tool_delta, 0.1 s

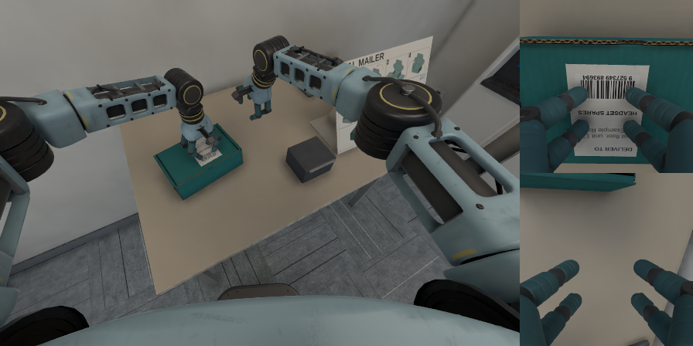R -28 454 555, -25 91 32, -57 -41 72, 49, tips 19 -32 131, 19 33 131, -19 33 131, -19 -33 131. L -177 509 421, -2 100 3, -78 0 -62, 34, tips 18 25 131, 19 -25 131, -19 -25 131, -19 25 131. Base. Head -3 57. Camera 608, 0 84 54, 100 0 0

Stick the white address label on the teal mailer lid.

R500500500500500500501t500500500i500500499m500500500r500500499 L519500498500500500501t500499500i500500500m500500500r500500500 B500500500
